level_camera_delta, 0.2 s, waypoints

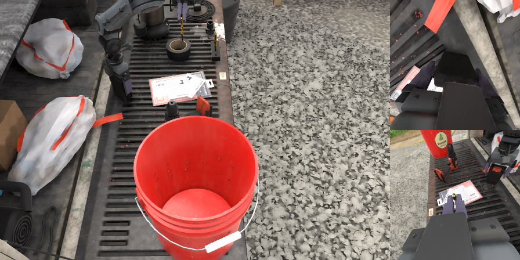R -63 827 1242, -6 50 -86, -100 0 7, 9. L -317 992 1034, 0 100 0, -72 0 69, 94. Base. Camera 1069, -1 78 62, 100 1 0

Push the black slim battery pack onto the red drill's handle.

R500500500500500500491 L500500500500500500460
